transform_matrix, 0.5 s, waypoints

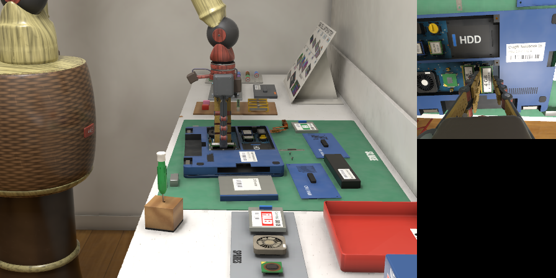R 586 7 53, 0 0 -100, 27 -96 0, 29. Base. Camera 939 -1521 511, -24 93 -28, 97 25 -1
matrix: 0.963 0.269 0.001 0.586 0.269 -0.963 0.004 0.007 0.002 -0.004 -1.000 0.053; gripper: 0.029
base: 0.000 0.000 0.000

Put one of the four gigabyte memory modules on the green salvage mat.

matrix: 0.963 0.269 0.000 0.587 0.269 -0.963 0.004 0.007 0.001 -0.004 -1.000 0.059; gripper: 0.020
